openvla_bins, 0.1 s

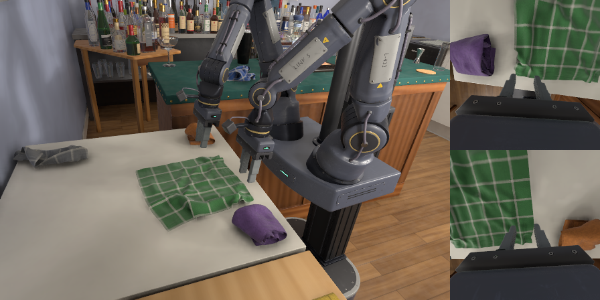R -77 -30 944, -20 89 42, -41 -46 79, 37. L 61 63 792, -15 88 44, -41 -47 79, 38. Base. Camera 1301, 4 -87 -49

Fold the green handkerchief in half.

123 129 125 128 128 128 87 128 128 128 128 128 128 88 128 128 128
